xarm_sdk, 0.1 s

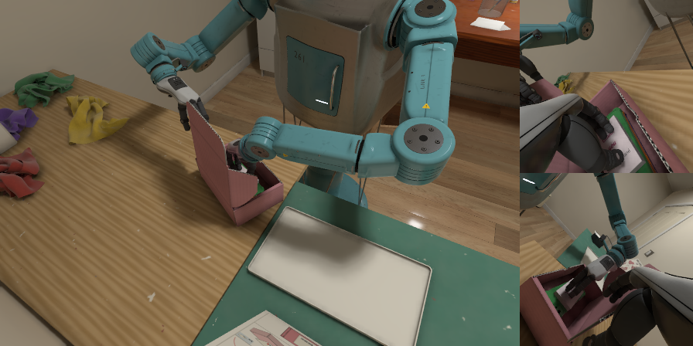R 491 -95 165, 17 29 -94, -6 96 28, 68, tips 15 6 124, 21 88 125, 4 88 125. L 450 30 60, 9 -4 -100, 7 100 -3, 28, tips 16 -25 124, 21 -68 126, 4 -68 125. Base. Camera 757 484 664, -42 -52 -75, -73 68 -6
right.set_servo_cartesian([490.7, -94.7, 165.1, 163.5, 10.4, -179.4])
right.set_gripper_position(598)
right.move_thumb(14.9, 6.0, 124.2)
right.move_index(21.1, 88.5, 125.4)
right.move_middle(4.3, 88.5, 125.2)
left.set_servo_cartesian([449.8, 30.0, 59.9, -178.2, 5.4, 176.2])
left.set_gripper_position(251)
left.move_thumb(15.5, -24.7, 124.1)
left.move_index(21.1, -67.9, 125.5)
left.move_middle(3.9, -68.2, 125.3)
base.move(0.0, 0.0, 0.0)

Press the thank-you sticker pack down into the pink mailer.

right.set_servo_cartesian([492.6, -94.8, 164.3, 163.5, 10.3, -179.4])
right.set_gripper_position(601)
right.move_thumb(15.0, 5.5, 124.2)
right.move_index(21.0, 88.3, 125.5)
right.move_middle(4.2, 89.2, 125.2)
left.set_servo_cartesian([449.4, 31.4, 48.2, -178.1, 5.0, 176.1])
left.set_gripper_position(250)
left.move_thumb(14.5, -25.7, 124.1)
left.move_index(21.1, -68.8, 125.8)
left.move_middle(3.9, -68.0, 125.7)
